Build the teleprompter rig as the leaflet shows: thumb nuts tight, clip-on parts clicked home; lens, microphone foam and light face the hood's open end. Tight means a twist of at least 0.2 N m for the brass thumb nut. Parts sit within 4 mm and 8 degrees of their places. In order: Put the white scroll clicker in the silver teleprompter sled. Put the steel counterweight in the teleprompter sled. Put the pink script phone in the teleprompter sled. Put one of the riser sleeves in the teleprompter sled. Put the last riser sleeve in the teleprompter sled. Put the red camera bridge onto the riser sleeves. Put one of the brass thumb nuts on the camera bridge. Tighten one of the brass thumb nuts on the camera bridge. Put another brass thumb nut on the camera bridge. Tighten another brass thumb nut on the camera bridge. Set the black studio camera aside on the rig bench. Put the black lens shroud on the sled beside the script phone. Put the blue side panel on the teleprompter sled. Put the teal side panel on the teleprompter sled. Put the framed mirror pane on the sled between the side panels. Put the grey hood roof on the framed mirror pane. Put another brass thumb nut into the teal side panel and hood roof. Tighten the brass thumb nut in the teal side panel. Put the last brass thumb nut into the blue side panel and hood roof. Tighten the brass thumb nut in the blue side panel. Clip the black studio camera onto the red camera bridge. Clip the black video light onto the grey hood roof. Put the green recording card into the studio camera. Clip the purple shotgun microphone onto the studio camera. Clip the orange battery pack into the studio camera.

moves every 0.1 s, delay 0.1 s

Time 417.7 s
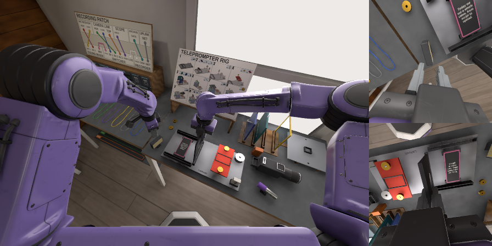C551 R518634336500600500409500542010e587547301 L458643348499600500544500410029e453527292 E500552

R501505499
R501507499
R500507499
R500507500
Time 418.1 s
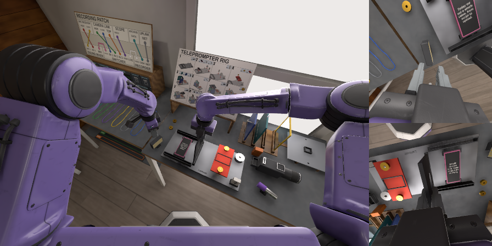C551 R518636336500600500409500542010e587548301 L458643348499600500544500410029e453527292 E500552

R500506500
R500504500
hold
hold
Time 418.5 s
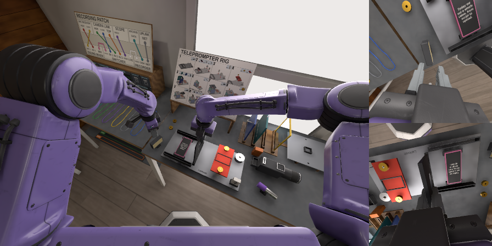C551 R518638336500600500409500542010e586549301 L458643348499600500544500410029e453527292 E500552

hold
R500508500 L495491500
R500515500 L489482500
R500517500 L476473500
R500512500 L465470500
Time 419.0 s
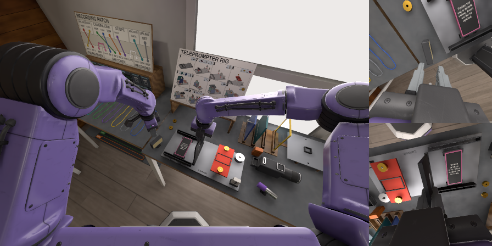C551 R518640336500600500409500542010e586550302 L457641348499600500544500410029e452526291 E500552

R500506500 L455472500
R500503500500499500514 L451477500
L456488499
L466498500
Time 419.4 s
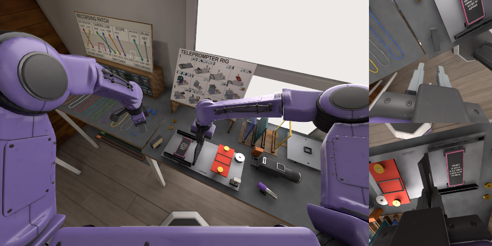C551 R518643336500600500409500542011e586551303 L445632348500600500544500410029e444520287 E500552

R500500500 L480504500
R500498500
R500487499e504496497
R501473500e505489494
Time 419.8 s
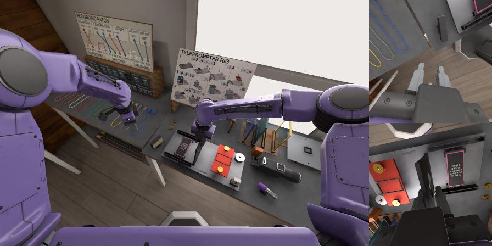C551 R518643336500600499409500541024e586551302 L436632348500600500544500410029e439520287 E500552

R502454501e508481490
R507443503e511475486
R522446510e519479483
R540456519500500500506e527488481
